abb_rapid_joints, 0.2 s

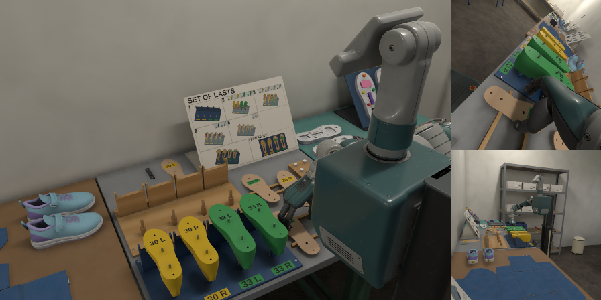R joints 38 65 -65 130 76 -52 -28, 333 -90 53, 0 0 -100, 12 99 0, 67, tips 15 6 124, 23 88 125, 6 88 125, -10 40 66, -21 39 60. Torso joints 714. Base. Camera -307 582 880, 71 -46 -53, -56 -83 -3
MoveAbsJ [38.3,64.7,-64.8,129.9,76.2,-51.8,-27.6], vmax, fine, tool0;
g_MoveTo 67.2;
Set_thumb [14.8,5.8,124.1];
Set_index [23.4,87.9,125.5];
Set_middle [6.4,88.1,125.1];
Set_ring [-9.9,40.4,66.2];
Set_little [-21.5,39.3,59.5];
Set_torso [713.7];
Set_base [0.0,0.0,0.0];

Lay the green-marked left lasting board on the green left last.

MoveAbsJ [37.2,64.3,-65.3,129.2,74.7,-50.8,-27.8], vmax, fine, tool0;
Set_thumb [14.9,5.9,124.1];
Set_index [23.4,88.1,125.5];
Set_middle [6.3,88.3,125.1];
Set_little [-20.9,39.3,59.0];
Set_base [0.0,0.1,0.0];
